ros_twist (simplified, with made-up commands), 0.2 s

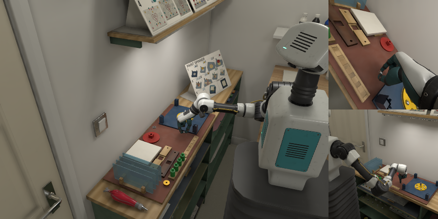R 431 -418 55, -1 0 -100, 96 28 -1, 3, tips 15 33 125, 16 59 127, 6 44 67, -10 41 60, -21 40 55. Base. Camera 192 762 970, 24 -81 -54, -96 -28 -1

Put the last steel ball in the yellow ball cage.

twist: {linear: {x: 0.049, y: -0.187, z: 0.008}, angular: {x: 0.02, y: 0.03, z: 0.27}}
gripper: {position: 0.000}
thumb: {thumb_x: 0.000, thumb_y: 0.000, thumb_z: 0.000}
index: {index_x: 0.000, index_y: 0.000, index_z: 0.000}
middle: {middle_x: 0.000, middle_y: 0.000, middle_z: 0.000}
ring: {ring_x: 0.000, ring_y: 0.000, ring_z: 0.000}
little: {little_x: 0.000, little_y: 0.000, little_z: 0.000}
cmd_vel: {linear: {x: 0.000, y: 0.000}, angular: {z: 0.00}}
